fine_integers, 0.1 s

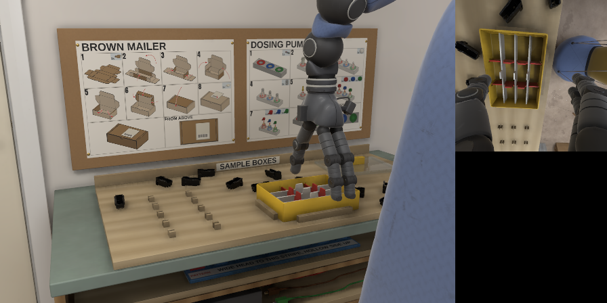R 556 -95 93, 0 1 -100, -100 7 0, 152, tips 0 -90 177, 15 90 178, -15 89 178. Base. Camera -125 426 364, 88 -41 -25, -42 -91 -1
55584,-9511,9342,-21416,22954,109,15230,0,-9048,17684,1517,9016,17794,-1517,8937,17814,0,0,0

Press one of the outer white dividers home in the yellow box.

55376,-9484,9331,-21414,22954,107,15230,0,-9178,17650,1517,9021,17804,-1517,9025,17783,-7,17,0
